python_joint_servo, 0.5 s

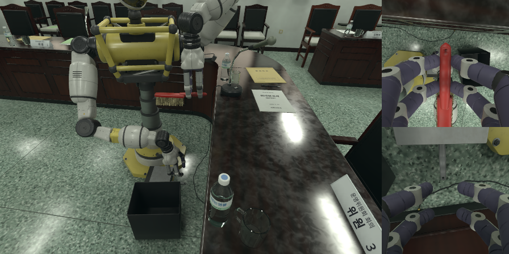R joints 39 4 -86 86 -137 71 98, 402 206 228, -6 28 -96, -95 28 14, 46, tips 29 -36 235, 29 36 234, -29 35 235, -29 -36 234. L joints -16 147 34 130 -47 64 46, 460 309 883, 1 7 -100, 98 -18 0, 15, tips 30 20 234, 29 -21 234, -29 -21 234, -29 20 234. Torso joints 398. Camera 1411 183 1359, -80 9 -59, 11 99 1
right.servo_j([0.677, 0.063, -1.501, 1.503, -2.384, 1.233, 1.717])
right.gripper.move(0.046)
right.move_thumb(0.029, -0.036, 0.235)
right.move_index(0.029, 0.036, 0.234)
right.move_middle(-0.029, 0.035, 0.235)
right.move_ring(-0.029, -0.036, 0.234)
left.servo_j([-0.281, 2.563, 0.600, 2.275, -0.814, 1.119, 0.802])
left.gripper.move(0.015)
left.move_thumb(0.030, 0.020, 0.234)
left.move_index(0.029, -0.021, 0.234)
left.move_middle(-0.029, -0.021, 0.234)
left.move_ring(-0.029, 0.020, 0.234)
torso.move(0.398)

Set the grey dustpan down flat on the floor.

right.servo_j([0.665, 0.050, -1.508, 1.459, -2.392, 1.204, 1.703])
right.move_middle(-0.029, 0.036, 0.235)
left.servo_j([-0.282, 2.557, 0.599, 2.274, -0.812, 1.119, 0.797])
left.gripper.move(0.001)
left.move_thumb(0.029, 0.001, 0.226)
left.move_index(0.030, 0.007, 0.221)
left.move_middle(-0.028, 0.005, 0.223)
left.move_ring(-0.028, -0.007, 0.222)
